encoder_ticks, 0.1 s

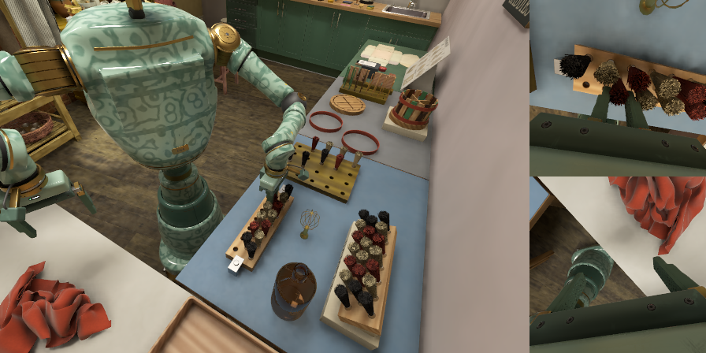R joints 118 83 -120 135 -123 100 -159, 313 -341 207, 1 0 -100, 0 -100 0, 110. L joints 55 35 -62 100 101 -121 122, 454 183 93, 1 0 -100, 44 -90 0, 24. Torso joints 413. Base. Camera 827 -158 710, -54 44 -72, 57 82 6
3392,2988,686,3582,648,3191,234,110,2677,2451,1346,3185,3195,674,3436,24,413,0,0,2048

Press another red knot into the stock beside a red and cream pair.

3391,2989,685,3583,647,3191,234,110,2684,2450,1340,3185,3204,665,3447,39,413,0,0,2048
